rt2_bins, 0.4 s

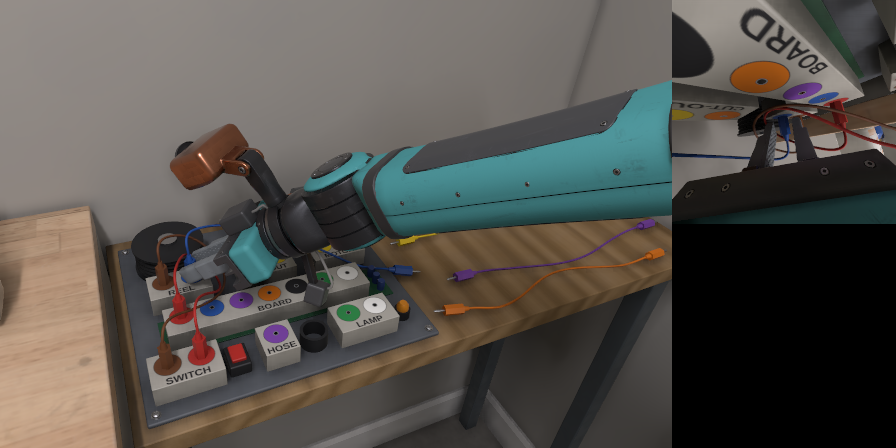R 568 465 46, 32 76 -56, -92 39 0, 23. Camera 52 408 461, 80 -18 -57, -18 -98 5

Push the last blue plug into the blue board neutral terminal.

0 117 79 156 101 139 150 201
